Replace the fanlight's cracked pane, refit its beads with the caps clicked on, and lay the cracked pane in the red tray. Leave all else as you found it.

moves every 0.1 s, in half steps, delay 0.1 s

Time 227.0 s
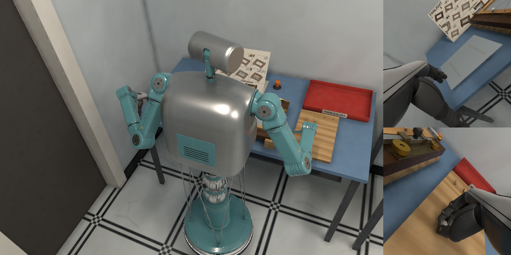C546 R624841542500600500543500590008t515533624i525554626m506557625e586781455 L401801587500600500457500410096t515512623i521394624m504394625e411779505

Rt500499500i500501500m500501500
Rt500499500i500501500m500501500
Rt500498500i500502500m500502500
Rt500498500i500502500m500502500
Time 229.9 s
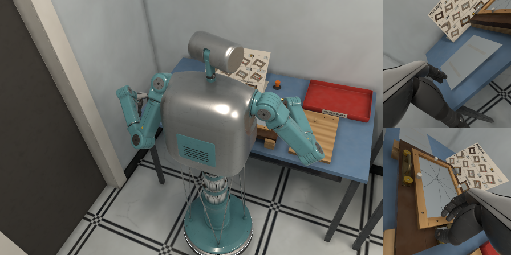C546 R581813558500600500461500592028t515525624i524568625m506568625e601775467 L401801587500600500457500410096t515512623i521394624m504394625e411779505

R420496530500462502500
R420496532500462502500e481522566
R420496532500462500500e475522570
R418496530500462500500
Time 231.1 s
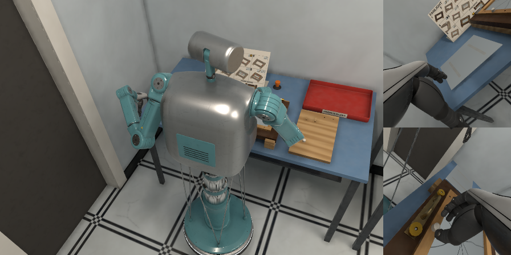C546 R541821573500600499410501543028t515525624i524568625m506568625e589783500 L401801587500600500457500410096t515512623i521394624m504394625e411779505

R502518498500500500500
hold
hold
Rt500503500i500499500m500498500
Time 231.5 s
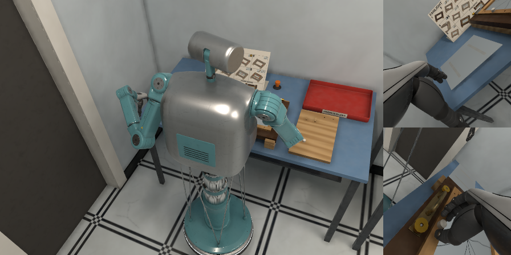C546 R542825573500600500409500542028t515525624i524568625m506568625e589783499 L401801587500600500457500410096t515512623i521394624m504394625e411779505

R500500500t500505500i500497500m500496500
Rt500505500m500496500
Rt500505500i500497500m500496500
Rt500504500i500497500m500496500
Rt500504500i500497500m500496500
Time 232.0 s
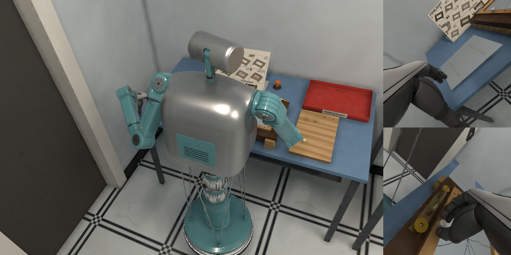C546 R542825573500600500409500542019t515530624i524565625m506564625e589783499 L401801587500600500457500410096t515512623i521394624m504394625e411779505

Rt500502500i500497500m500495500
Rt500499499i500497500m500495500
Rt500499499i500497500m500495500
Rt500499500i500497501m501500500
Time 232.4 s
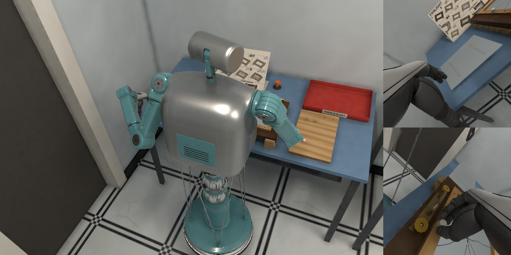C546 R542825573500600500409500542013t515532625i524562625m506559625e589783499 L401801587500600500457500410096t515512623i521394624m504394625e411779505

Ri500496500
R500500500t500499500i500495500m500501499
hold
Rt500507498i499497499m499496499
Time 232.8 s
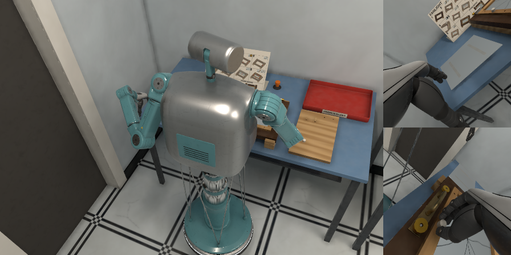C546 R541825573500600500409500542013t515530624i524558626m507559625e589783499 L401801587500600500457500410096t515512623i521394624m504394625e411779505

Rt501513497i499495498m499494498
Rt501509498i499497498m500496499
Rt501509498i499495498m500496499
Rt501510497i499494498m500495498
R500496500t501511497
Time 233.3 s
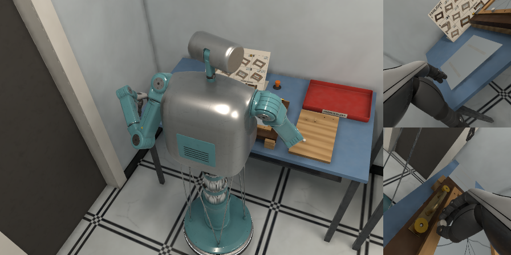C546 R541825573500600500409500542009t515533624i524558625m506557625e589783499 L401801587500600500457500410096t515512623i521394624m504394625e411779505

R500490500t501512497i499493498m500494498
R500484500
R500478502t501513496i498492497m499493497
R500462502500504500500t501515495i498492497m499492496
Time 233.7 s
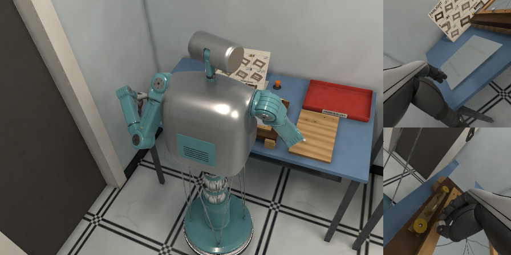C546 R541823573500600500409500542005t515535624i524556625m507556625e589783499 L401801587500600500457500410096t515512623i521394624m504394625e411779505

R500448498500510500500t501507498i499497499m499495498
R509442495500518500500t501505498i500497499m500498499
R524452486500526500500t500493503i501503502m501503503
R522474486500520500500t499497503i501500502m501499502
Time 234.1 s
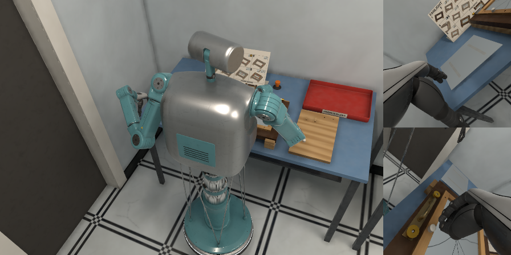C546 R543813572500600500414500551000t516543622i523552624m506551623e591782500 L401801587500600500457500410096t515512623i521394624m504394625e411779505

Ri500499502
Rt500503501i500496500
Ri500498499m499500500
R500500500t500501500i500502499m500503500
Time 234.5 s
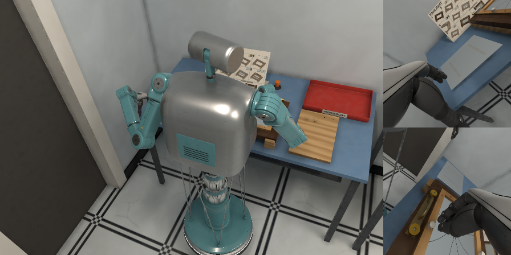C546 R545811571500600500417500556000t515540625i524551626m507551625e593782497 L401801587500600500457500410096t515512623i521394624m504394625e411779505

Rt500493500i501511501m500510500
Rt500486500i500513501m500515500
Rt500485500i500514500m500515500
Rm500509500
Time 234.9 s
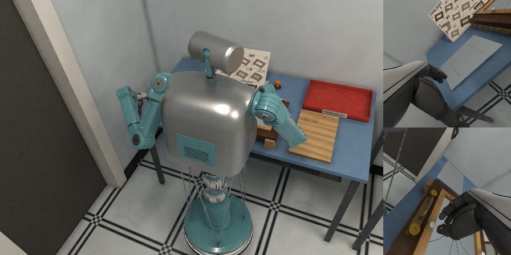C546 R545811571500600500417500556015t515532625i524562626m506563625e593782497 L401801587500600500457500410096t515512623i521394624m504394625e411779505

hold
hold
hold
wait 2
R496504502500496500500
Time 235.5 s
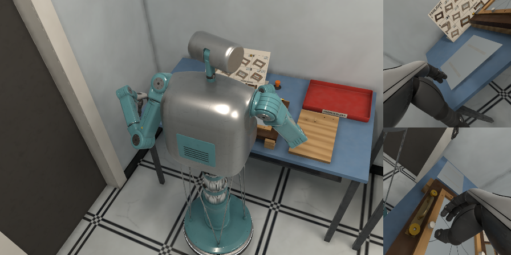C546 R545811571500600500417500556029t515525625i524568625m506569625e593782497 L401801587500600500457500410096t515512623i521394624m504394625e411779505

R491512505500490500500
R487524509500482500500
R485536510500476500500
R487544509500480500500
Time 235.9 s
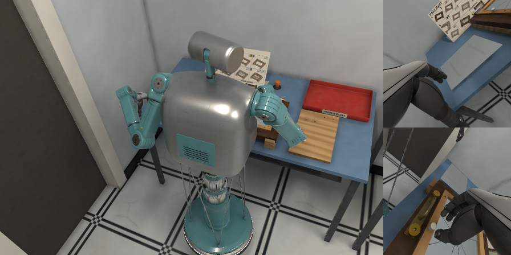C546 R543814572500600500412500548029t515525625i524568625m506569625e592782499 L401801587500600500457500410096t515512623i521394624m504394625e411779505

R493548505
R496544500
R498534500
R500518500
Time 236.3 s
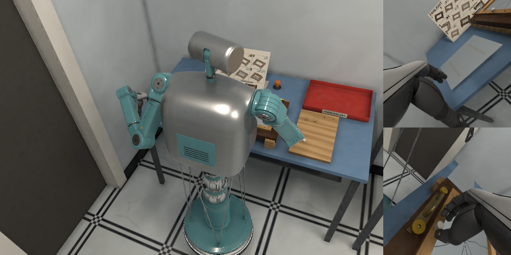C546 R541824573500600500409500542029t515525625i524568625m506569625e590783500 L401801587500600500457500410096t515512623i521394624m504394625e411779505

R500508500
hold
Rt500504500i500499500m500499500
Rt500507500i500495500m500495500
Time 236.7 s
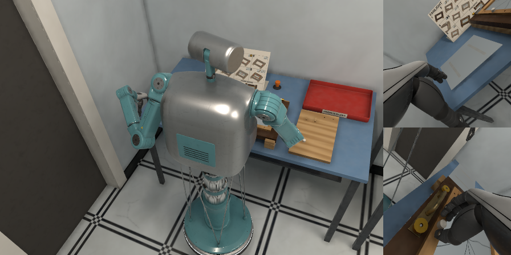C546 R541825573500600500409500542029t515525625i524568625m506569625e589783499 L401801587500600500457500410096t515512623i521394624m504394625e411779505

Rt500507500
Rt500506500i500495500m500495500
Rt500506500i500494500m500495500
Rt500500499i500495500m500495500
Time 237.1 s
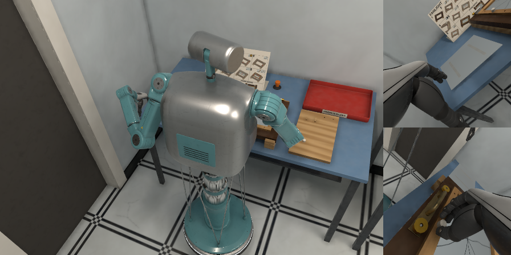C546 R541825573500600500409500542016t515531625i524563626m506563625e589783499 L401801587500600500457500410096t515512623i521394624m504394625e411779505

Ri500494500m500495500
Ri500494500m500495500
Ri500496500m500495500
Ri499500499m500495500
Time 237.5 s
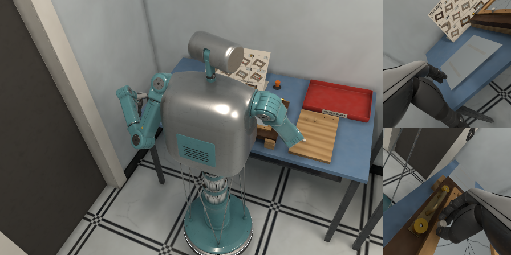C546 R541825573500600500409500542012t515530624i525557626m506557626e589783499 L401801587500600500457500410096t515512623i521394624m504394625e411779505

Rt501507498i499496498m500498498
Rt502515496i498492497m499495496
Rt502516495i498491497m499494496
Ri498491497
Rt501514496
hold
R500496500
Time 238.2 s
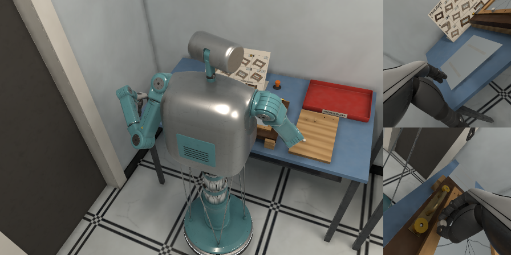C546 R541825573500600500409500542008t515533624i524556626m506556625e589783499 L401801587500600500457500410096t515512623i521394624m504394625e411779505

R500492500
R500484500
R500478500t502516494i497489496m500492496
R500470500500502500500t502517494
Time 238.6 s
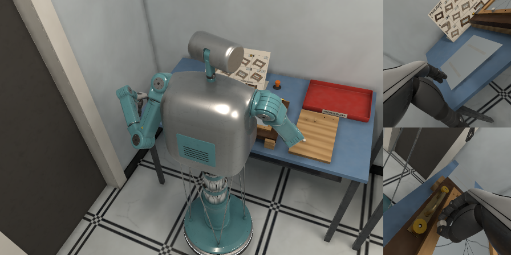C546 R541823573500600500409500542008t514533624i525556626m506556625e589783500 L401801587500600500457500410096t515512623i521394624m504394625e411779505

R500456500500508500500t502513496i497491497m500495498
R506442499498516500500
R521446490498524500500
R539462478500532500500i498490496
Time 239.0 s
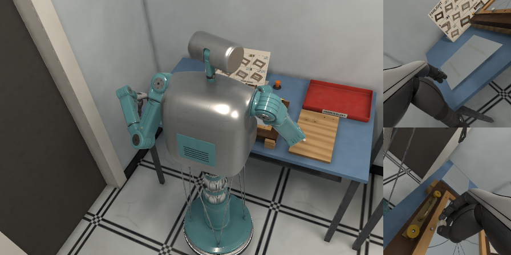C546 R542813573500600500413500549008t515533624i524557626m506556625e591782500 L401801587500600500457500410096t515512623i521394624m504394625e411779505

R558484464500536500500t502515495i498489496m500494497
R571498457500538500500t502514495i498490496e525494418
R575504456500538500500t502515495i498490496
R575504456500538500500t502514496m500495498
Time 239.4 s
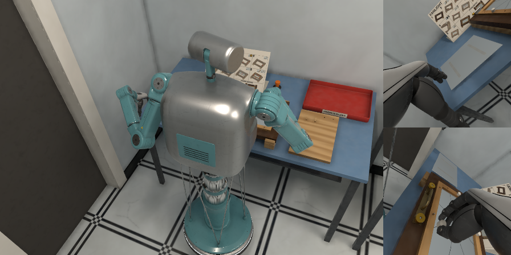C546 R555810565500600500429500570008t515533624i524556626m506555625e596781488 L401801587500600500457500410096t515512623i521394624m504394625e411779505

R577504458500536500500
R577504456500536500500
R575504456500538500500i498491497m499495498
R575504456500538500500e506470424
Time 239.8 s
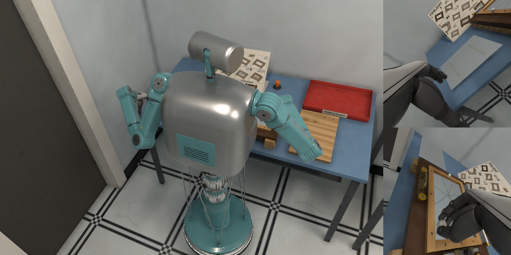C546 R571811556500600500450500587008t514532624i524556626m507555625e601776470 L401801587500600500457500410096t515512623i521394624m504394625e411779505

R573508459498536500500
R571510459498536500500t502515495i497490496m500494497
R573516459500538498500t502516495i497489496
R575520456500538498500t502514495i497490496m500495497
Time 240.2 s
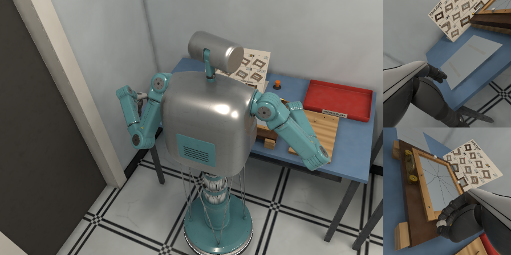C546 R586813547499600500475500597008t515533624i524556626m506555625e602769455 L401801587500600500457500410096t515512623i521394624m504394625e411779505

R575526456498538498500t503516494i497489496m499494497
R575528456498538500500t503519493i497488495m499493496e471492455
R573532457500538500500t503520493i497487495m500492497
R571534457500536498500
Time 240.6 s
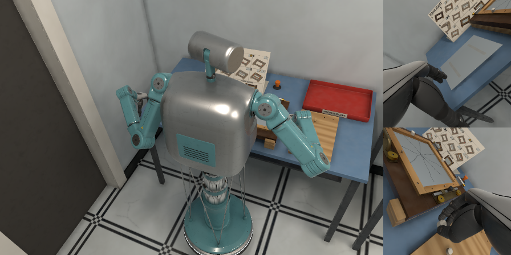C546 R601818538499600500502500600007t515533624i524556626m506555624e598765444 L401801587500600500457500410096t515512623i521394624m504394625e411779505

R571534459500536498500
R564536463500538500500t502517494i497488495m499494497
R549548471500538500500t502515495i497489496
R530560481498534498500t503517494i497488495
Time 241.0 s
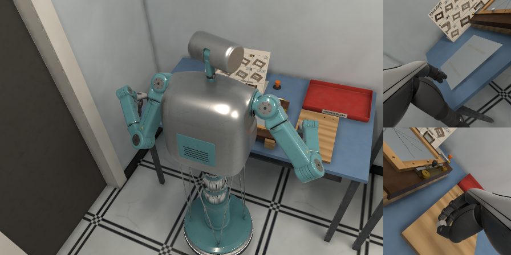C546 R615825530499600500529500596007t514533624i524556626m506555625e591766438 L401801587500600500457500410096t515512623i521394624m504394625e411779505

R513564493498522498500t503519493i497487495m500493496
R502558500500512498500t503520493
R500546502t503517494i497488495m500494497
R498532500t502513496i497490496m500496498
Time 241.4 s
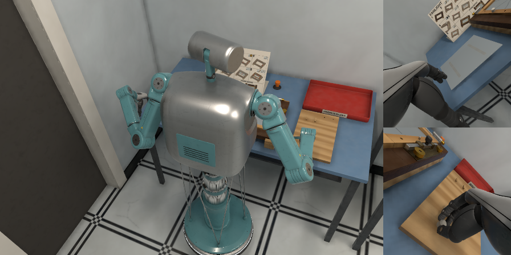C546 R618838529500600500542500591007t515533624i525556626m506555625e583774441 L401801587500600500457500410096t515512623i521394624m504394625e411779505

R500514500
hold
hold
Rt502509498i498494498m500497499
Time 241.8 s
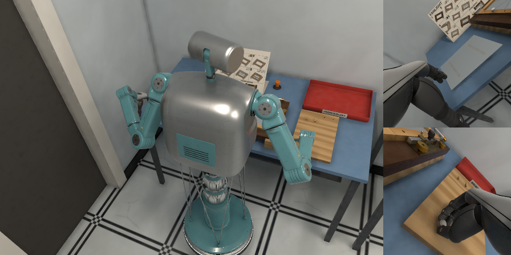C546 R618841529500600500542500591007t514533624i525556626m506555624e582775442 L401801587500600500457500410096t515512623i521394624m504394625e411779505

Rt500502500i499499500m500499500
Rt500499500i500501500m500501500
Ri500501500m500502500
Rt500499500i500502500m500503500
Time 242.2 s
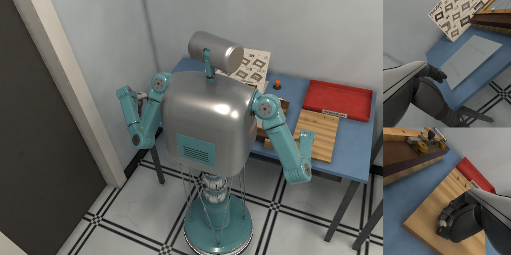C546 R618841529500600500542500591010t514531624i525557626m506556625e582775442 L401801587500600500457500410096t515512623i521394624m504394625e411779505

Rt500498500i500502500m500503500
Rt500493500i500508499m500509500
Rt501492500i499511499m500511500
Rt501495500
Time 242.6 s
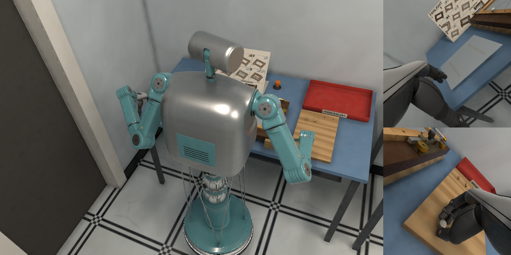C546 R618841529500600500542500591020t514527624i525562626m506562624e582775442 L401801587500600500457500410096t515512623i521394624m504394625e411779505

Rt501499500i499505500m500504501
R500496500t500501500i500501500
R500484500t500501500
R500468500
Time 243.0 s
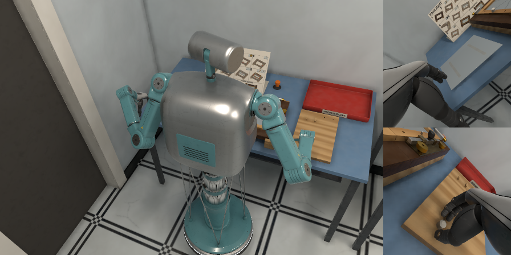C546 R618840529500600500542500591030t515524624i524569625m506569625e582775442 L401801587500600500457500410096t515512623i521394624m504394625e411779505

R502444500500498500500
R497430510500496500500
R480432536500492502500
R463444562500488502500
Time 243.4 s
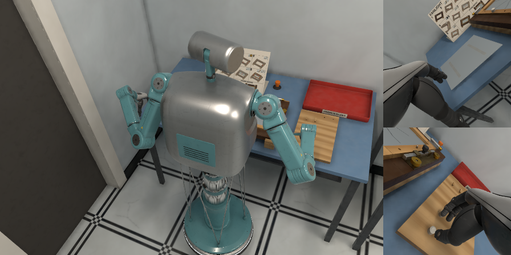C546 R617828530500600500540500591029t515524624i524569625m506569625e584772439 L401801587500600500457500410096t515512623i521394624m504394625e411779505

R453456582500488500500
R448464589500488500500
R446468591500488500500
R446470591500488500500
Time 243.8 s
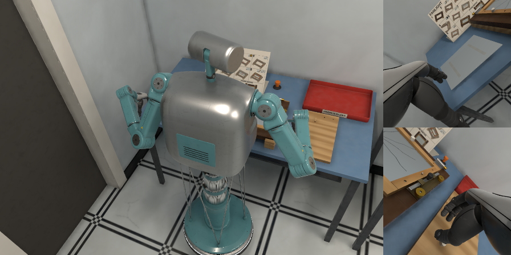C546 R607819547500600500532500595029t515524624i524569625m506569625e589777450 L401801587500600500457500410096t515512623i521394624m504394625e411779505

R446472591500490500500
R446476593500490500500
R446482593500488500500
R446486595500486500500
